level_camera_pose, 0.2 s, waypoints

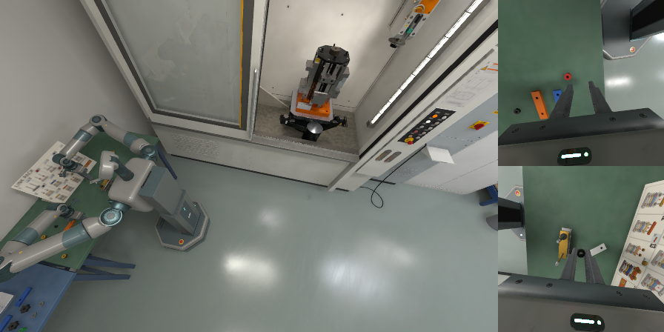R -1192 1319 661, 0 100 0, -98 0 19, 19. L -1109 1383 352, 0 100 1, 98 0 -19, 39. Base. Camera 1460, 5 85 52, 100 -5 0
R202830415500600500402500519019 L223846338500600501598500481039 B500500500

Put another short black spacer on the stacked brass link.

R202826420500600500402500519011 L223846338499600500598501481040
